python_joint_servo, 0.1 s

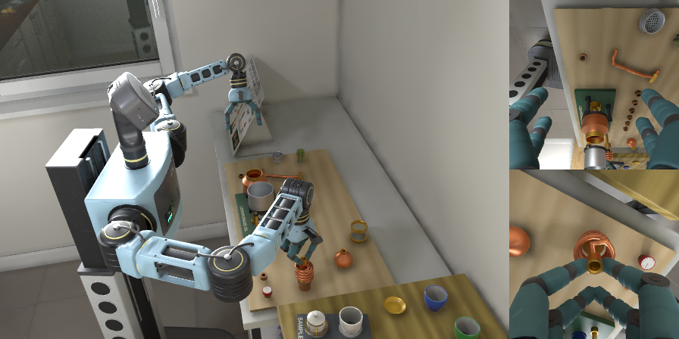R joints 89 22 -88 92 -91 91 29, 469 -37 121, -1 0 -100, -76 -65 0, 9, tips 19 -12 129, 19 13 130, -19 5 130, -19 -4 130. L joints 83 120 -71 101 -63 103 1, 253 530 221, 8 -33 -94, 97 23 0, 100, tips 18 59 131, 19 -58 131, -19 -58 131, -19 58 131. Torso joints 651. Base. Camera 521 -1026 1110, -13 81 -57, 99 10 -8
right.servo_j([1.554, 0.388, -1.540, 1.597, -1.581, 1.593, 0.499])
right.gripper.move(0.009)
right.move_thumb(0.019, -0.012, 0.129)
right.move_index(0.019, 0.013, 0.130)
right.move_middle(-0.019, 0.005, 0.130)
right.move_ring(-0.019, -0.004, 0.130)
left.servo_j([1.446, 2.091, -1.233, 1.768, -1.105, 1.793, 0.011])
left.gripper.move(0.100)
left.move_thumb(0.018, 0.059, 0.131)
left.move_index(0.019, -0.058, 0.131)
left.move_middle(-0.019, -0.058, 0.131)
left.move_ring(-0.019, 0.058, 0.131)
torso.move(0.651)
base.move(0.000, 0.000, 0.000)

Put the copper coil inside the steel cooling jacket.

right.servo_j([1.635, 0.401, -1.472, 1.628, -1.518, 1.666, 0.522])
right.gripper.move(0.000)
right.move_thumb(0.019, 0.015, 0.113)
right.move_index(0.019, -0.028, 0.098)
right.move_middle(-0.019, -0.033, 0.095)
right.move_ring(-0.019, 0.034, 0.095)
left.servo_j([1.446, 2.092, -1.233, 1.769, -1.105, 1.793, 0.010])
left.move_thumb(0.018, 0.058, 0.131)
left.move_middle(-0.019, -0.059, 0.131)
